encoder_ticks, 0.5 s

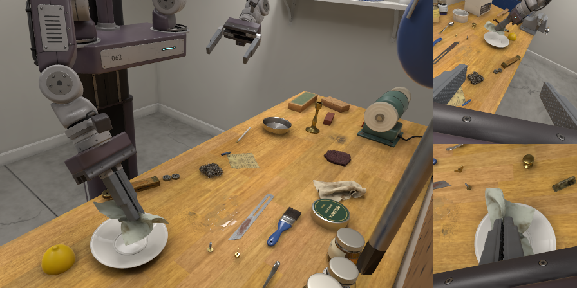R joints 31 62 89 89 22 57, 567 -381 988, 57 9 -82, 15 -99 0, 2. L joints 32 35 124 64 72 26, 382 123 1180, 21 -87 -44, -96 -27 8, 110. Torso joints 835. Camera 949 -641 1395, -53 69 -49, 77 63 6
2402,2753,3064,3064,2294,2691,2,2410,2444,3461,2775,2869,2347,110,835

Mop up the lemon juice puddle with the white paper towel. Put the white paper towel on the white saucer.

2296,2813,3051,3360,2391,2413,3,2410,2444,3461,2775,2868,2346,110,835
